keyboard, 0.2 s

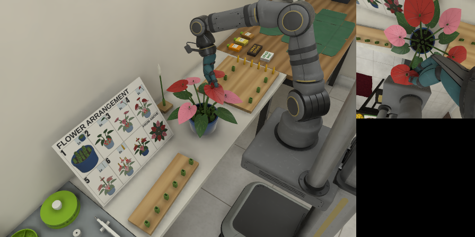R 90 692 785, 35 39 -85, -8 92 39, 0, tips 13 33 104, 18 43 105, 4 44 103. Base. Camera 980, -5 74 67, 100 7 0

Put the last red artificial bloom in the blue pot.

> f3 e3
